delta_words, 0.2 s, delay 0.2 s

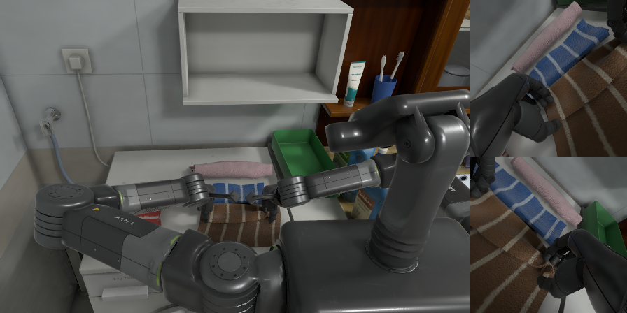R 127 757 773, -1 100 6, -18 -6 98, 28, tips 15 25 124, 22 67 126, 3 68 126, -12 66 122, -28 70 110. L -60 757 769, 0 100 6, -10 6 -99, 30, tips 15 -25 124, 21 -70 125, 4 -70 126, -13 -65 121, -28 -71 109. Base. Camera 786, 2 58 82, 100 -3 0

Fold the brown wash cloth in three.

R left 1 up 1 near 2 tipnear 1 open 4t500499500i499504500m501501500r500505500l501502499 L up 1 near 2 tipnear 1 open 1t500501500i500500500m500500499r500495500l500499500 B500500500
